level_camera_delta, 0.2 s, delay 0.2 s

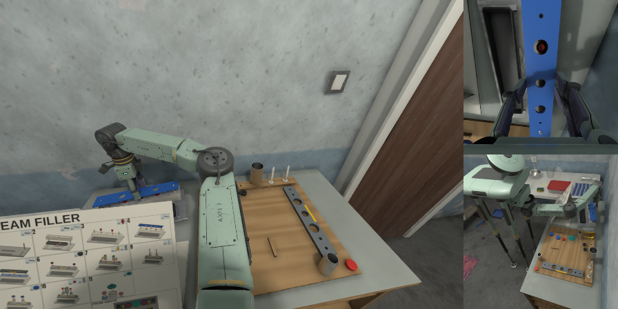R -380 480 461, 0 100 0, -32 0 95, 51. Base. Head -9 34. Camera 1361, 0 55 83, 100 0 0

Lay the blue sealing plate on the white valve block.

R500511500500500500498 B500500500
